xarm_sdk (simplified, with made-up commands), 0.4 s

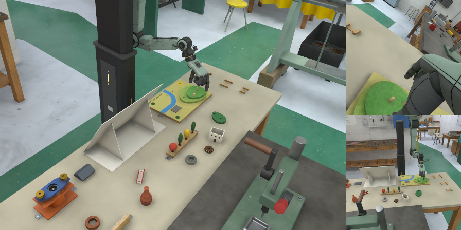R 165 -417 96, 2 2 -100, -1 -100 -2, 67, tips 20 -2 149, 20 116 150, 8 52 90, -13 48 80. Base. Camera -1216 -1277 1121, 63 47 -62, 64 -76 8
arm.set_servo_cartesian([164.7, -416.5, 95.6, -178.8, -1.1, -0.7])
arm.set_gripper_position(496)
arm.move_thumb(19.8, -2.1, 148.7)
arm.move_index(19.7, 116.3, 149.8)
arm.move_middle(7.8, 52.1, 90.0)
arm.move_ring(-13.1, 48.4, 79.7)
base.move(0.0, 0.0, 0.0)

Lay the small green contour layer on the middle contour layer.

arm.set_servo_cartesian([159.2, -437.6, 105.6, -181.1, -4.8, -15.5])
arm.set_gripper_position(393)
arm.move_thumb(19.8, 5.4, 149.2)
arm.move_index(19.7, 107.9, 150.3)
arm.move_middle(7.8, 52.1, 88.4)
arm.move_ring(-13.1, 48.5, 78.6)
